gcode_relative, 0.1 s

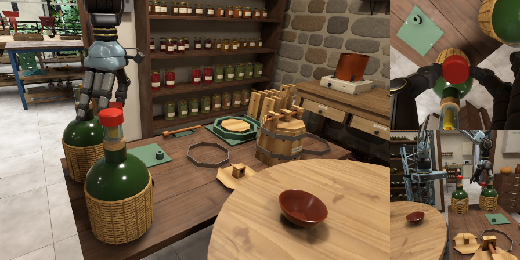R 685 183 266, 1 0 -100, -100 -4 -1, 41, tips 0 -32 175, 30 99 175, 0 32 177, -30 103 173. Base. Camera 129 -244 517, 86 27 -44, 32 -95 5

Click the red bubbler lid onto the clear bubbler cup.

G91 G1 X-5.4 Y13.1 Z17.4 A0.2 B0.0 C0.0 S26.0
